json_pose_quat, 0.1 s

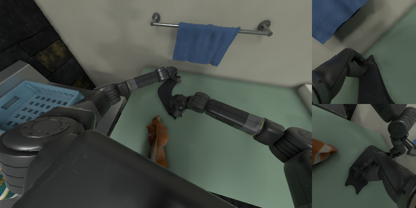R 422 87 22, 3 4 -100, 50 86 5, 0, tips 17 48 121, 21 57 126, 4 52 124, -12 49 122, -27 51 110. L 670 182 28, 34 -3 -94, -94 10 -34, 0, tips 17 -49 121, 21 -62 126, 4 -56 124, -13 -53 122, -28 -56 109. Base. Head 26 54. Camera 75 33 578, 49 25 -83, 43 -90 -2
{"right": {"position": [0.422, 0.087, 0.022], "rotation": [0.007, 0.261, 0.965, 0.024], "gripper": 0.000, "thumb": [0.017, 0.048, 0.121], "index": [0.021, 0.057, 0.126], "middle": [0.004, 0.052, 0.124], "ring": [-0.012, 0.049, 0.122], "little": [-0.027, 0.051, 0.110]}, "left": {"position": [0.670, 0.182, 0.028], "rotation": [0.116, -0.659, 0.732, -0.128], "gripper": 0.000, "thumb": [0.017, -0.049, 0.121], "index": [0.021, -0.062, 0.126], "middle": [0.004, -0.056, 0.124], "ring": [-0.013, -0.053, 0.122], "little": [-0.028, -0.056, 0.109]}, "base": [0.000, 0.000, 0.000], "head": [0.449, 0.949]}

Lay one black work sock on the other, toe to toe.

{"right": {"position": [0.421, 0.086, 0.021], "thumb": [0.019, 0.067, 0.111], "index": [0.020, 0.039, 0.118], "middle": [0.004, 0.047, 0.121], "little": [-0.027, 0.052, 0.110]}, "left": {"rotation": [0.114, -0.660, 0.732, -0.125], "thumb": [0.019, -0.066, 0.111], "index": [0.020, -0.044, 0.120], "middle": [0.004, -0.050, 0.121], "ring": [-0.013, -0.054, 0.122]}}
